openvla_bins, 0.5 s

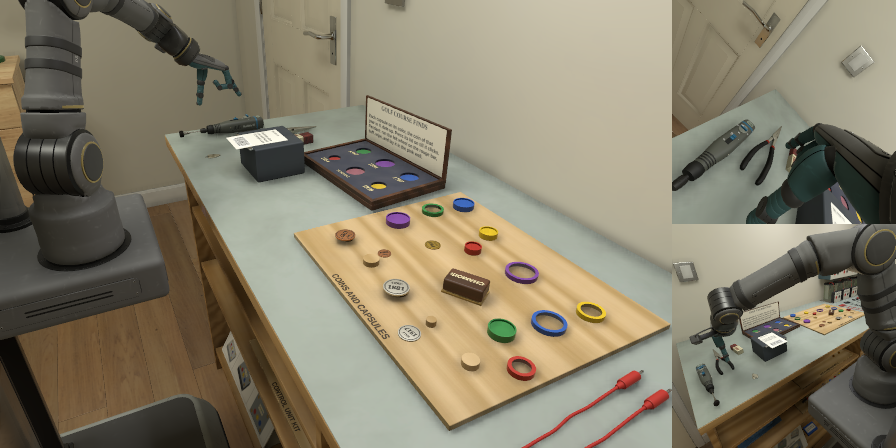R -281 -308 1212, 9 84 53, 89 -31 33, 60, tips 13 -11 103, 13 88 104, 5 37 62. Base. Camera 456, 0 -87 -50

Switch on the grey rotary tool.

118 137 179 129 129 127 190 128 128 128 128 128 128 128 128 128 128 128 128
